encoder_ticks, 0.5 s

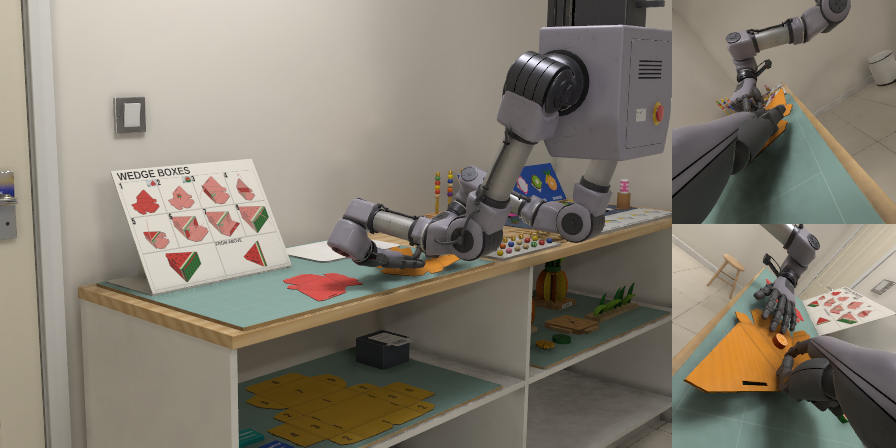R joints 12 1 98 40 -85 -64, 511 -155 808, 15 10 -98, 38 91 15, 0, tips 33 78 94, 27 113 120, 5 40 64, -11 37 59, -27 36 54. L joints 20 -6 77 52 -96 -82, 478 48 776, -5 -34 -94, 2 94 -34, 28, tips 56 -104 74, 30 -143 97, 5 -149 107, -20 -142 100, -44 -122 85. Torso joints 454. Base. Camera -736 1781 1297, 62 -77 -17, -78 -63 0
2185,2055,3158,2503,1085,1323,0,33,78,94,27,113,120,5,40,64,-11,37,59,-27,36,54,2281,1984,2920,2642,955,1111,28,56,-104,74,30,-143,97,5,-149,107,-20,-142,100,-44,-122,85,454,0,0,2048

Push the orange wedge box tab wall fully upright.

2185,2048,3154,2488,1083,1321,0,33,78,95,27,109,122,5,40,64,-11,37,59,-27,36,55,2459,1955,2767,2527,908,1068,29,56,-104,74,30,-143,97,5,-154,102,-20,-144,97,-44,-122,84,454,0,0,2048
